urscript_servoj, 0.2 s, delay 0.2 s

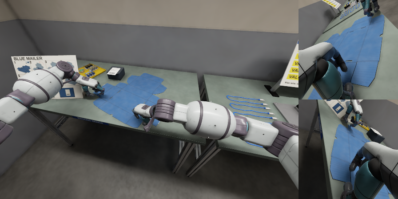R joints 78 40 -76 123 33 -60 42, 594 47 22, 10 9 -99, 73 67 13, 19, tips 24 31 133, 25 86 135, 8 54 93. L joints 84 46 -56 58 112 -80 -83, 814 378 28, 2 -14 -99, -10 99 -14, 19, tips 24 -30 133, 25 -86 135, 8 -54 93. Torso joints 469. Base. Camera 204 0 583, 72 0 -70, 0 -100 0
servoj([1.3638, 0.6976, -1.3338, 2.1494, 0.5813, -1.0502, 0.7372]) # right
rq_move(214) # right
set_thumb([0.024, 0.031, 0.133]) # right
set_index([0.025, 0.086, 0.135]) # right
set_middle([0.008, 0.054, 0.093]) # right
servoj([1.4627, 0.8066, -0.9781, 1.0100, 1.9466, -1.3995, -1.4546]) # left
rq_move(214) # left
set_thumb([0.024, -0.030, 0.133]) # left
set_index([0.025, -0.086, 0.135]) # left
set_middle([0.008, -0.054, 0.093]) # left
set_torso([0.469])
set_base([0.000, 0.000, 0.0000])

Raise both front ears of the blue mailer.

servoj([1.3418, 0.6953, -1.3417, 2.1257, 0.5639, -1.0191, 0.7216]) # right
servoj([1.4429, 0.7968, -0.9736, 0.9945, 1.9391, -1.3842, -1.4698]) # left
set_thumb([0.024, -0.030, 0.132]) # left
set_index([0.026, -0.086, 0.135]) # left
set_middle([0.008, -0.055, 0.093]) # left
set_base([0.000, 0.000, 0.0001])
